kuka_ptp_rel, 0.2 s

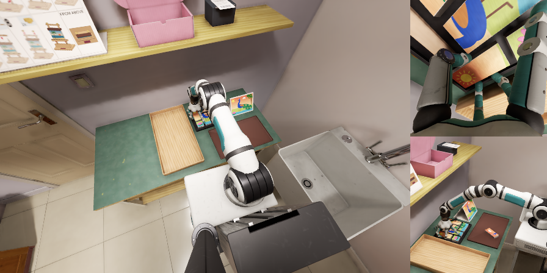R joints -4 75 58 0 47 -92, 736 43 31, 0 0 -100, -10 100 0, 56, tips 0 -35 147, 109 -35 133, 21 30 147, -21 30 146, -105 -34 136. Torso joints 809. Base. Camera 8 169 938, 48 -14 -87, -27 -96 0

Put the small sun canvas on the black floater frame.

PTP_REL {A1 -0.04, A2 -0.17, A3 0.14, A4 0.00, A5 0.04, A6 0.04}
GRIP(57.1)
SET_thumb({thumb_x 0.0, thumb_y -2.3, thumb_z -0.2})
SET_middle({middle_x 0.0, middle_y 2.0, middle_z 0.0})
SET_ring({ring_x -0.1, ring_y 2.3, ring_z -0.4})
SET_little({little_x 1.0, little_y 1.0, little_z 2.0})
